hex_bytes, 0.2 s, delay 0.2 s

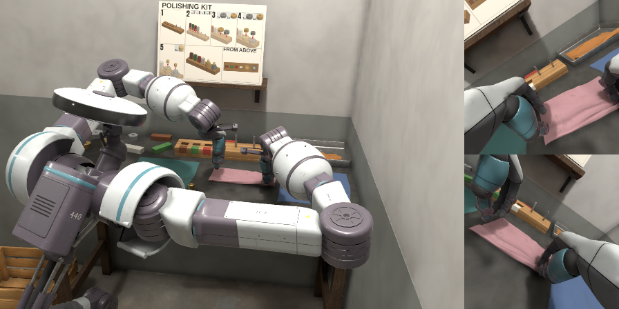R 144 748 1375, 1 100 9, 12 -9 99, 0, tips 23 66 149, 29 83 153, 6 75 154. L -34 709 1445, 3 100 0, -12 0 -99, 19, tips 21 -38 153, 30 -78 154, 6 -78 154. Base. Camera 1582, 1 43 91, 100 -3 0

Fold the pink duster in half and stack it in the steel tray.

800800800800800800FFF8008008008008008008008008007FD84785E8077F27FFC0C800800800800800800800800800800800800
